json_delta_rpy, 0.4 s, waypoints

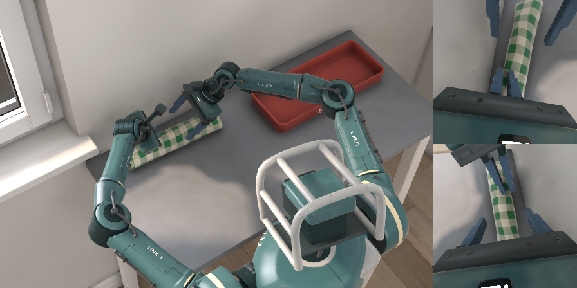R 621 -34 87, 20 58 -79, 97 -2 24, 84. L 644 44 70, 33 -52 -79, -92 3 -40, 11. Base. Camera -471 592 1686, 49 -33 -80, -56 -83 1

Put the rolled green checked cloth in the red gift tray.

{"right": {"position": {"x": 0.9, "y": 7.7, "z": -10.4}, "rotation": {"roll": 0.0, "pitch": 0.1, "yaw": 0.0}}, "left": {"position": {"x": -0.1, "y": 0.9, "z": -7.9}, "rotation": {"roll": 0.5, "pitch": 0.4, "yaw": -0.1}, "grip": 0.11}, "base": {"forward": 0.1, "left": -0.1, "turn_left": 0.0}}
